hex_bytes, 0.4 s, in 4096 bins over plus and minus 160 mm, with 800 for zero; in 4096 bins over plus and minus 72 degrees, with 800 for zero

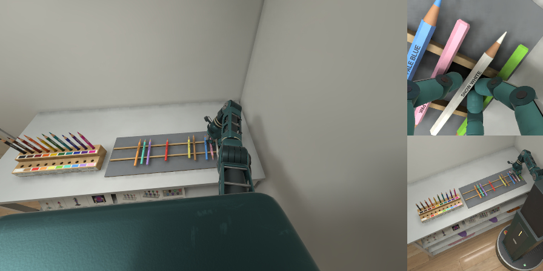R 82 685 486, 14 99 1, 99 -14 8, 12, tips 0 -25 152, 8 4 153, -8 5 153. Base. Head 85 52. Camera 717, 0 79 62, 100 0 0

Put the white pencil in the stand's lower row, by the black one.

800800800800800800F2880084C80D800800800800800800800800800800800
